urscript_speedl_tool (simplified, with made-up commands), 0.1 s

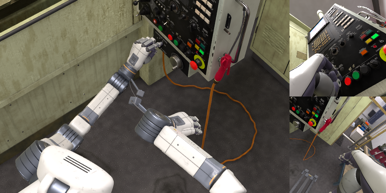R 89 1285 679, 0 100 0, 79 0 61, 96, tips 15 -12 123, 21 106 124, 4 106 125, -13 107 122, -28 104 102. L 52 1464 1171, 74 9 66, -6 100 -6, 0, tips 21 -45 80, 17 -48 124, 6 -43 75, -10 -40 66, -22 -39 60. Camera 2497, 0 84 54, 100 0 0

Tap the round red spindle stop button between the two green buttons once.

right: speedl(in_tool([0.000, 0.000, 0.000, 0.00, 0.00, 0.00]), a=5)
right: rq_move(0)
right: set_thumb([0.000, 0.000, 0.000])
right: set_index([0.000, 0.000, 0.000])
right: set_middle([0.000, 0.000, 0.000])
right: set_ring([0.000, 0.000, 0.000])
right: set_little([0.000, 0.000, 0.000])
left: speedl(in_tool([-0.001, -0.001, 0.127, 0.00, 0.00, 0.00]), a=5)
left: rq_move(255)
left: set_thumb([0.000, 0.000, 0.000])
left: set_index([0.000, 0.000, 0.000])
left: set_middle([0.000, 0.000, 0.000])
left: set_ring([0.000, 0.000, 0.000])
left: set_little([0.000, 0.000, 0.000])
